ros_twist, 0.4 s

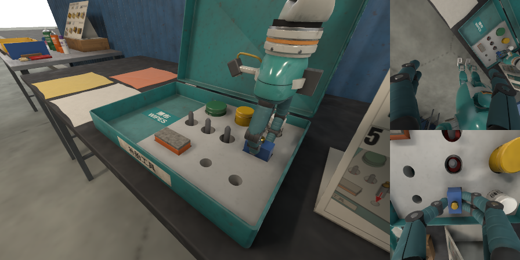R 417 -149 56, 1 2 -100, 70 -71 0, 21, tips 0 -20 145, 12 19 147, -12 18 147. L 474 233 484, 0 0 -100, 0 -100 0, 126, tips 0 75 145, 12 -74 147, -12 -74 147. Base. Head -6 34. Camera 196 -9 240, 82 -8 -56, -10 -100 0

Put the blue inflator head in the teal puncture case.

right_twist: {linear: {x: 0.000, y: -0.001, z: -0.019}, angular: {x: 0.00, y: 0.00, z: 0.00}}
right_gripper: {position: 0.007}
right_thumb: {thumb_x: 0.000, thumb_y: 0.000, thumb_z: 0.000}
right_index: {index_x: 0.000, index_y: 0.000, index_z: 0.000}
right_middle: {middle_x: 0.000, middle_y: 0.000, middle_z: 0.000}
left_twist: {linear: {x: 0.000, y: 0.000, z: 0.000}, angular: {x: 0.00, y: 0.00, z: 0.00}}
left_gripper: {position: 0.126}
left_thumb: {thumb_x: 0.000, thumb_y: 0.000, thumb_z: 0.000}
left_index: {index_x: 0.000, index_y: 0.000, index_z: 0.000}
left_middle: {middle_x: 0.000, middle_y: 0.000, middle_z: 0.000}
cmd_vel: {linear: {x: 0.000, y: 0.000}, angular: {z: 0.000}}
head: {pan: 0.00, tilt: 0.00}
